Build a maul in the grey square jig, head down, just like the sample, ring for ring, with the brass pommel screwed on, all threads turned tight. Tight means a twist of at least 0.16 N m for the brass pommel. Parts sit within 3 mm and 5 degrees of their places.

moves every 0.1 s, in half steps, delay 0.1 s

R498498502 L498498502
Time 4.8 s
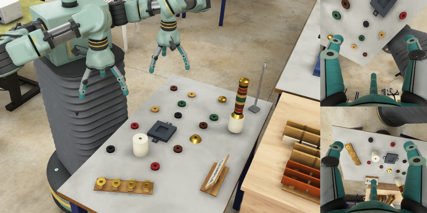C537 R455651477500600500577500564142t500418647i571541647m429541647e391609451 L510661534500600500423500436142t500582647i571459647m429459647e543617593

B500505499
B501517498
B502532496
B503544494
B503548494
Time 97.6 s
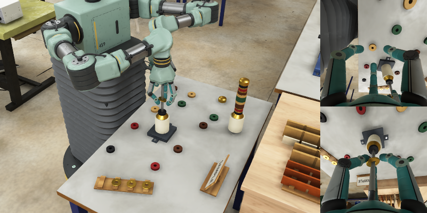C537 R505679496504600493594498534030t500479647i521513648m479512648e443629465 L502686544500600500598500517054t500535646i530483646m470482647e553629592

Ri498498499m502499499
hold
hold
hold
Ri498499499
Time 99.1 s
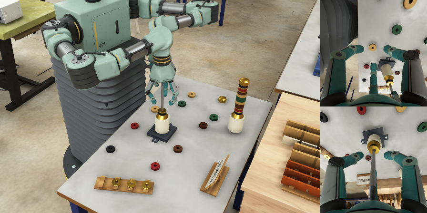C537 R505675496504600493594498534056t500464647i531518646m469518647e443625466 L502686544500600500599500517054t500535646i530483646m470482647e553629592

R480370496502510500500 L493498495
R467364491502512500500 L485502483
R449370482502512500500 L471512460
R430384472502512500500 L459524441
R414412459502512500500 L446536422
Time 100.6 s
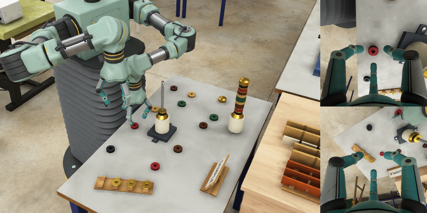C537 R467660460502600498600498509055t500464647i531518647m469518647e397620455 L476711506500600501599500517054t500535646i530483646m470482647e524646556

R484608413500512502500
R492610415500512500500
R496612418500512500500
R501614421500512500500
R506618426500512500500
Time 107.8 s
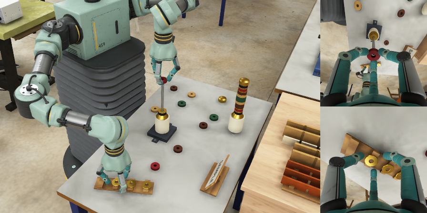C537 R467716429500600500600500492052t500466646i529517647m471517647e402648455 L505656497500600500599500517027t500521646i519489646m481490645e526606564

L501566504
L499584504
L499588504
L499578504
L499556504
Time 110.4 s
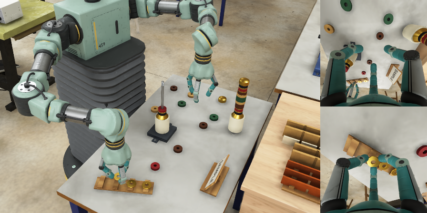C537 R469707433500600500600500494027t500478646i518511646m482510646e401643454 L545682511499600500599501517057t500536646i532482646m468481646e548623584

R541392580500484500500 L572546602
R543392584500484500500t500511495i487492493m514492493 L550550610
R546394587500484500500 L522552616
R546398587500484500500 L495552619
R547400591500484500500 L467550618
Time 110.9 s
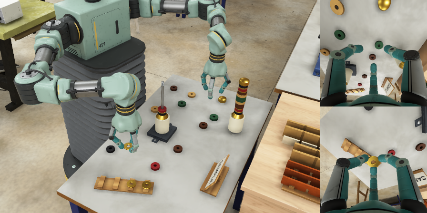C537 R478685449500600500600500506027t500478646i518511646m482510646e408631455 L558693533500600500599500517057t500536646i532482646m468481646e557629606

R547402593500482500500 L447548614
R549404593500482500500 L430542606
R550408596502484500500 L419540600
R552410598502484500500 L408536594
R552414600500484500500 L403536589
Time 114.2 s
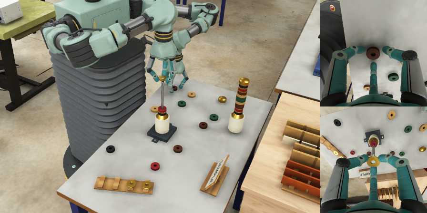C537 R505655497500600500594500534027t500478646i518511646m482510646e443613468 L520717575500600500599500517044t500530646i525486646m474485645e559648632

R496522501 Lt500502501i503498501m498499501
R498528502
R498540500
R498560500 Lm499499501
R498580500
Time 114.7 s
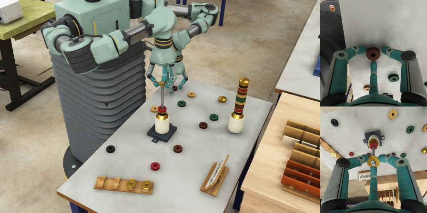C537 R505662497500600500594500534027t500478646i518511646m482510646e443619467 L519717576500600500599500517046t500531647i527485646m473485646e559648632

R498590502
R498584502t500512495i486492493m515492492
R498556502
hold
hold
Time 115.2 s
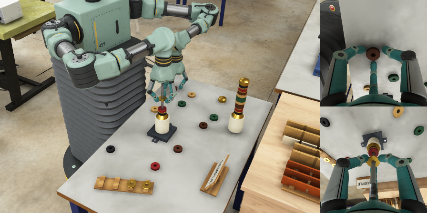C537 R505678497500600500594500534027t500478646i518511646m482511646e443629465 L519717575500600500599500517046t500531647i527484646m473484647e559648632

R496498501
hold
Rt500509496i489494495m511494494 Lt500496500i497502500m504502500
R498498500t500503499i496498499m504498499 L498500500t500495500i496502500
R498496500t500499500i501500500m499500500 L498502500t500495500i496502500m504503500
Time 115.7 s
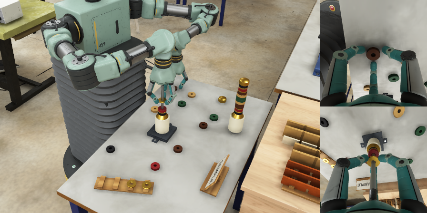C537 R505679497500600500594500534027t500478646i518511646m482511646e443629465 L519717575500600500599500517043t500529647i526485646m475485647e559648632

R498484500t500498500i502501500m498501500 Lt500495500i496502500m504503500
R496470499t500497500i503501500m498501500 Lt500495500i496502500m504503500
R485466495500496500500t500496500i503502500m497502500 Lt500496500i496502500
R466472487500494500500t500488500i510506500m489506500 L498500502t500491497i489506496m511506496
R436486473500490500500i510506500 L496490499t500484493i481511490m519511490
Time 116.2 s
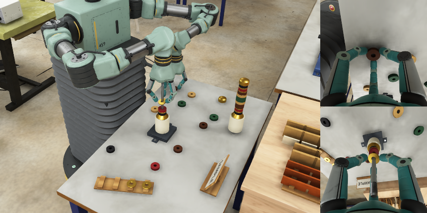C537 R504675496500600500594500535035t500473646i522513646m479512646e441626465 L520717575500600500599500517032t500524647i521487647m479488647e559648632

R410500458500488500500 L497476495i481511489m520511489
R393514442500484500500 L500458480t500488495i485509493m515509492
R390526429500482500500m498501500 L504442460t500490496i488508495m513507494
R405538422502482500500 L508428436t500491496i489507495m512506494
R429546417502484500500 L508416418i489507495m511506495
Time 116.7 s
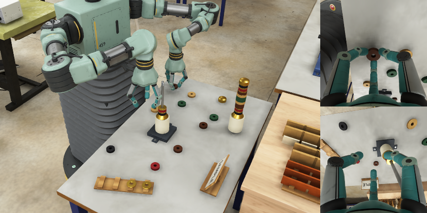C537 R484677485500600499590500544056t500464646i531518646m469518646e418629456 L520711571500600500599500517029t500522646i520488646m481489646e560643627

R469554419500486500500 L506410409t500492496i490506495m510506495
R506558420500486500500 L502408405t500492497m509506496
R547560426500484502500 L501408404
R579560432498482500500 L497408404t500491497i488507495m511507495
R602556439498482500500 L493408403t500490496m512507494
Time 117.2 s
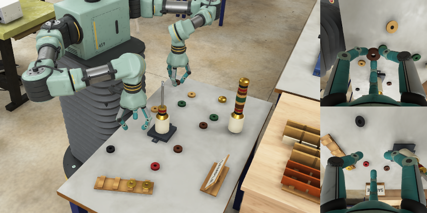C537 R483689468500600501584500554057t500464646i531518646m469518646e415634455 L521692551500600500599500517029t500522646i520489646m481490646e558631609

R613552445498482500500 L488408404m512506494
R614548449498482500500 L484408405
R605546453498484500500 L480408404
R582538457498486498500 L476410404t500491496i489506495m510506495
R556528464498490498500 L472410405
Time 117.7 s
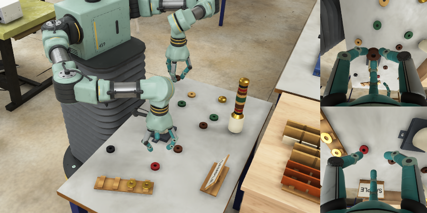C537 R505701455499600501576500565057t500464646i531518646m469518646e437639462 L519673530500600500599500517029t500522646i520489646m481489646e550617590

R529516477 L468410406
L466412406
L461414407t500490496i488507494m512507494
L459418410
L457428418
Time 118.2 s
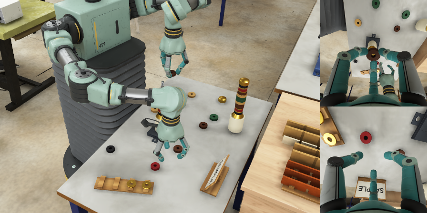C537 R511704451500600501574500567057t500464646i531518646m469518646e441640464 L512654509500600500599500517029t500522646i520488646m481489646e534603573

L461442431
L470464453
L481484474
L492496490i487508494m513507494
hold
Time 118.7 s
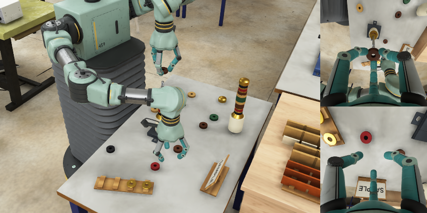C537 R511704451500600500574500567057t500464646i531518646m469518646e441640464 L505645497500600500599500517029t500522646i520488646m481489646e522599564

hold
hold
hold
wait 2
R501496506 L501498506
hold
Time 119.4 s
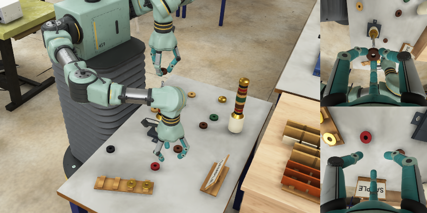C537 R511704451500600500574500567057t500464646i531518646m469518646e441640464 L505646496500600500599500517029t500522646i520488646m481489646e522599564

hold
hold
hold
L499512506
L501526506
L501536506
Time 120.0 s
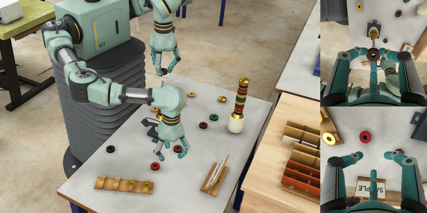C537 R511704452500600500574500567057t500464646i531518646m469518646e441640464 L505647497500600500599500517029t500522646i520488646m481489646e523600564

L501538504
L499532504
L499528504
L499522504
L499522504
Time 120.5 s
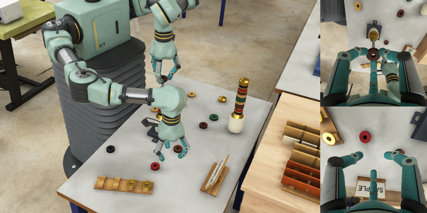C537 R511704452500600500574500567057t500464646i531518646m469518646e441640464 L505655497500600500599500517029t500522646i520488646m481489646e526605564

L499530504
L499542504
L499566504
L499584504
L499588504
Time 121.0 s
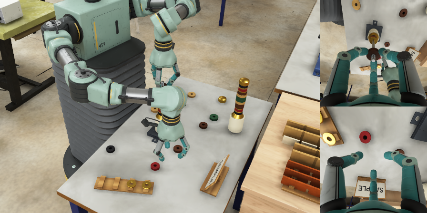C537 R511704452500600500574500567057t500464646i531518646m469518646e441640464 L505666497500600500599500517029t500522646i520488646m481489646e529612563

L499578504
L499556504
L499536504
L499516504
L499506504
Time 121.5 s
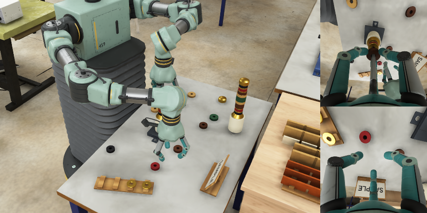C537 R511704452500600500574500567057t500464646i531518646m469518646e441640464 L505678497500600500599500517029t500522646i520488646m481489646e531620563

hold
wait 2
Lt500492497i491506496m509506496
R499496504498502500500 L499494504t500497499i497502499m503502499
L499480504t500501500i501500500m499500500
R500496502500500500500 L500458502t500502500i502499500m498499500
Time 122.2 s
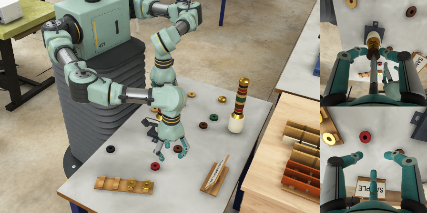C537 R511704452500600500574500567057t500464646i531518646m469518646e441640464 L505678497500600500599500517031t500523646i521488646m480489646e531620563

R500496502500498500500 L502426502t500503500i503498500m498498500
R499496506 L507402505t500504500i503498500m497498500
R503498517 L518382510t500512500i510494500m490494500
R510502531500502500500 L532378514t500512500m490494500
R521512557500504500500 L547394521i508496500m491495500
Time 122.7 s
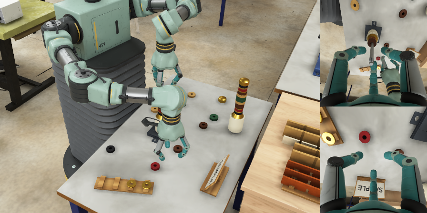C537 R512704453500600500574500567057t500464646i531518646m469518646e442640465 L508658498500600500599500517050t500534646i529483646m472484646e528606565

R533522582500506500500 L561418530
R536530595 L575454543
R535536591500504500500 L585484553m499499500
R524536566500504500500 L587520566e562524559
R513532539 L583546574
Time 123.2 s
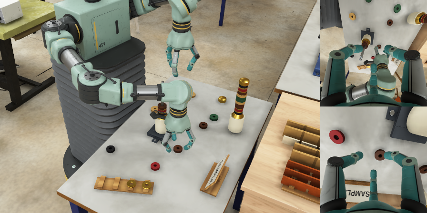C537 R519711470500600500576500565057t500464646i531518646m469518646e448645469 L523649506500600499599500517059t500537646i532481646m467481646e534600575

R505520517 L576568578
L566578580
L555586584
L544592586
L536596587
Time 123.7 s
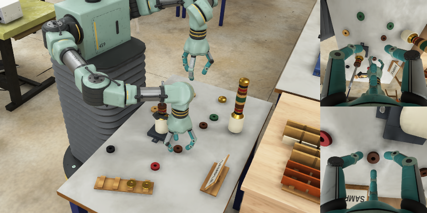C537 R520713472500600500577500564057t500464646i531518646m469518646e449647470 L538666523500600500599500517059t500537646i533481646m467481646e550612593

L528598585
L520598585
L513598588
L507598589
L501598590
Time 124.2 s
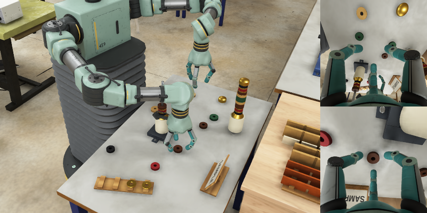C537 R520713472500600500577500564057t500464646i531518646m469518646e449647470 L543688541500600500599500517059t500537646i533481646m467481646e558626610

L495598589
L489596587
L484586580
L483574568
L484556548
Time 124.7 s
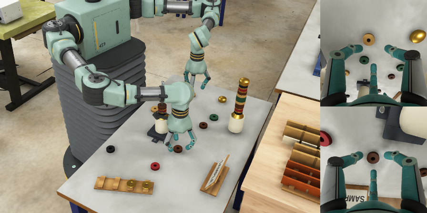C537 R520713472500600500577500564057t500464646i531518646m469518646e449647470 L541708559500600500599500517059t500537646i533481646m467481646e560639626

L488542528
L493522513
hold
hold
hold
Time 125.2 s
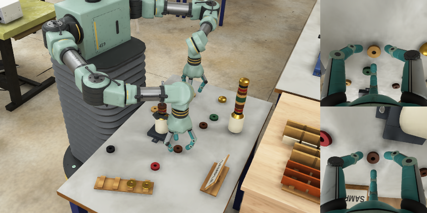C537 R520713472500600500577500564057t500464646i531518646m469518646e449647470 L540714563500600500599500517059t500537646i533481646m467481646e560643629

hold
hold
R496498499 L498496498
L497496495
hold
R496498499
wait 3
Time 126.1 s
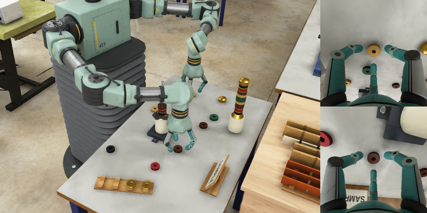C537 R520714472500600500577500564057t500464646i531518646m469518646e449647470 L540713562500600500599500517059t500537646i533481646m467481646e560643628

R498502500t500504500i496498500m504498500 L500504502t500496500i496502500m504502500
R498508500 L500510502
R498516500t500504500i496498500 L500518502t500496500m504502500
R496520501i497498499m504498499 L500520500t500497499i496502499m504502499
R496514501t500510497i488493496m512493496 L498514500t500490497i488507496m512507496
Rt500503499i496498499m504498499 Lt500498499i497502499m503502499
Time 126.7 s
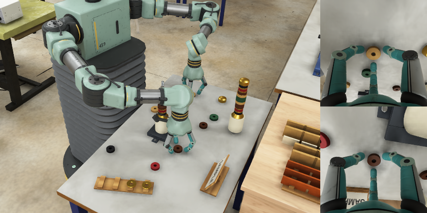C537 R519717472500600500577500564043t500469646i525515645m475515645e449649470 L540717562500600500599500517045t500531645i526485645m474485645e560645628

R498500500t500509498i490494497m510494497 Lt500493499i492505498m508505498
Rt500496502i506503502m494503502 Lt500505502i506497502m494497502
Ri506503502m494503502 Li505497502m495497502
Rt500494502i508504503m492505503 Lt500506502i507496503m493496503
Rt500503501i499499502m501499502 Lt500502501i503498501m497498501
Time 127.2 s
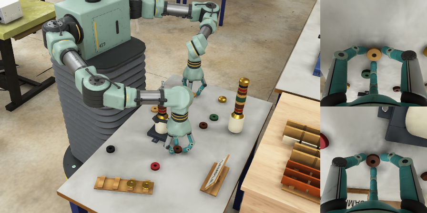C537 R519717471500600500577500564044t500470646i526515646m474515646e449650470 L540717562500600500599500517047t500532646i527485646m473484646e560645628

R498500502
Rt500505500i495498500m505497500
Rt500505499i494497499m506497499
Rt500507497i490495496m510495496
Rt500515494i482489491m518490491
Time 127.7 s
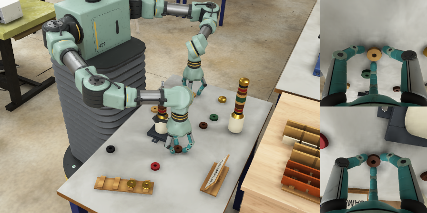C537 R520717472500600500577500564031t500477646i521512646m479512646e449650470 L540717562500600500599500517049t500532647i528484646m472484647e560645628

R496498499t500515494i481489490m519489490
R498482502t500515494i481489490m519489490
R498460502i481489490m519489490
R499424506
R500396510t500514494i482490491m518490491
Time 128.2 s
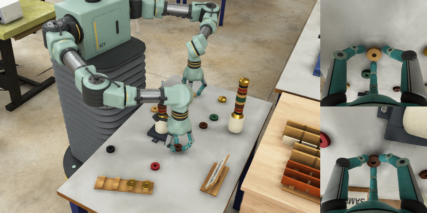C537 R520712472500600500577500564028t500478646i519511645m481511645e449647469 L540717562500600500599500517049t500532647i528484646m472484647e560645628

R502378521i483490491m517491491
R504370529t500513495i484490492m517491492 L498498502
R504368540
R501368547m516491492
R496370552i484491492
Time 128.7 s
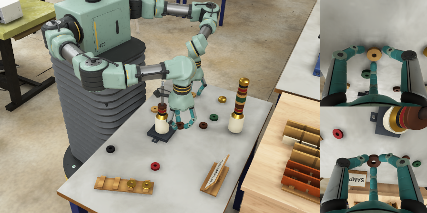C537 R521686478500600500577500564028t500478646i519511646m481511646e450630470 L540717562500600500599500517049t500532647i528484646m472484647e560645628

R489374557t500512495i485491493m515492493
R481376557i486492493m514492493
R468378559t500511495i486492494m514492494
R454382556m513492494
R443388552i487492494
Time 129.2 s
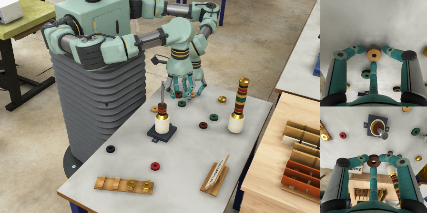C537 R517660490501600500577500564029t500478646i519512646m481511646e449613473 L540717562500600500599500517049t500532647i528484646m472484647e560645628

R437406543t500510496
R437424532m513493494
R447456518
R466478510
R481494502
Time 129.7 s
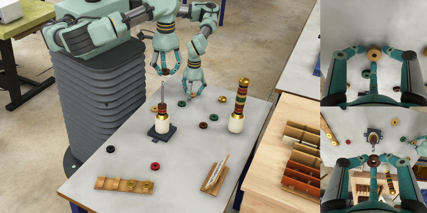C537 R505645497501600500577500564029t500478646i520511646m481511646e442604471 L540717562500600500599500517049t500532647i528484646m472484647e560645628

hold
hold
Ri488492494m512493494
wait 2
R496512501
R496526501
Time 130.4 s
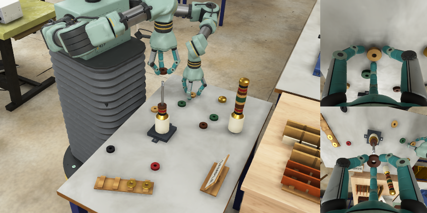C537 R505646497500600500577500564029t500478646i520511646m481511646e441604471 L540717562500600500599500517049t500532647i528484646m472484647e560645628

R496538501
R498538502
R498534502
R498526502
R496522499
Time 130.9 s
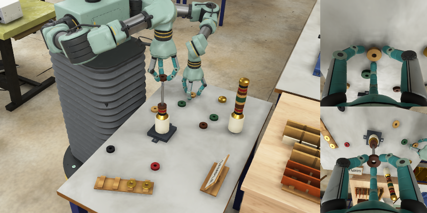C537 R505654497500600500577500564029t500478646i520511646m481511646e441610469 L540717562500600500599500517049t500532647i528484646m472484647e560645628

R496522499
R496530499
R498542502
R498566502
R498584502
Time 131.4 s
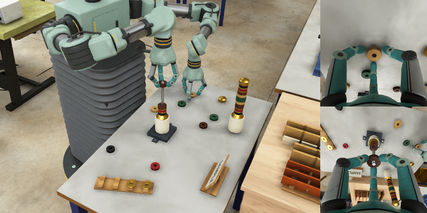C537 R504662497500600500577500564029t500478646i520511646m481511646e442615467 L540717562500600500599500517049t500532647i528484646m472484647e560645628

R498590502
R498578500
R498556502
R496536501
R496518501
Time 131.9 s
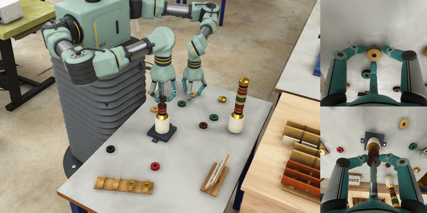C537 R504677497500600500577500564029t500478646i520511646m481511646e442626465 L540717562500600500599500517049t500532647i528484646m472484647e560645628

hold
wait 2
Rt500508497i491495496m509495496 Lt500495500i497502500m504502500
R498494502t500503499i497498499m503498499 L498500500t500494500i496502500
R498478502t500499500i501500500m499500500 Lt500494500i496502500m504503500
R498454502t500498500i502501500m498501500 Lt500495500i496502500m504503500
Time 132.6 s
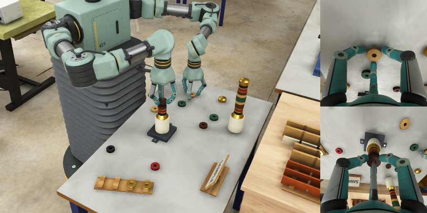C537 R504678497500600500577500564030t500478646i520512646m480511646e442626465 L540717562500600500599500517042t500528647i525485646m475485647e560645628

R496420499t500497500i503501500m497502500 L498500502i496502500m504503500
R492394498500498500500t500496500i503502500m497502500 L498498502t500496499i496502499m504502499
R484380497t500488500i510506500m490506500 L496488499t500490496i489506495m511506495
R474382495500496500500t500488500i510506500m490506500 L493474495t500485494i483510492m517510492
R463412491 L486450479t500488495i485509493m515509493
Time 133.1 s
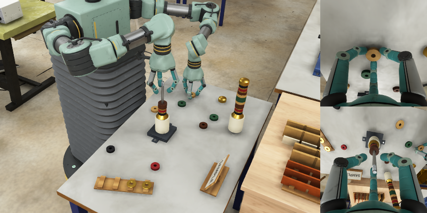C537 R503660496500600500576500565046t500469646i527515646m473515646e440612467 L540717562500600500599500517033t500524646i522487646m478488646e560644628

R452448486t500496500 L477432463
R436498481500498500500 L467416440i486507494m513508494
R425538477500498500500 L457404426
R418572474500496500500 L453398415t500490496i487507495
R413594475 L452396415m512508495
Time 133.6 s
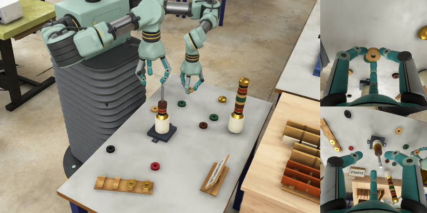C537 R492655493501600500575500566059t500463646i533519646m467519646e428613462 L534701552500600500599500517032t500523646i521488646m479488646e559635615

R413604477500496500500 L450398415
R413608477500496502500 L450398415
R413604477500496502500 L450398413
R415594477500496500500 L452398413i488506495m511507495
R424572481 L452400413t500491497
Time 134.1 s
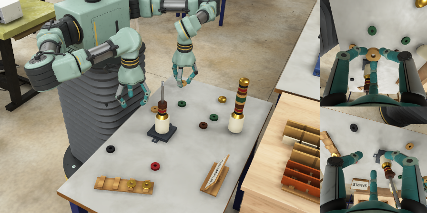C537 R473678487500600500573500569059t500462646i533519646m467519646e409628455 L524680533500600500599500517032t500523646i522488646m479488646e552621594

R440546486500498500500 L450400413
R463522493 L450400413i489506495
L452402413
L452404413t500492497i490506496m510506496
L452406413i490505496m509506496
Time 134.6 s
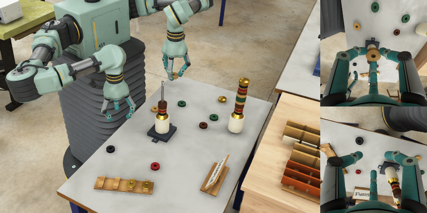C537 R463686484500600500572500569059t500462646i533519646m467519646e400632454 L514659513500600500599500517033t500523646i521487646m479488646e538606576

L454416422
L460430433t500493497
L470456453i491505496m509505496
L483478472
L492494488t500492497i490505496
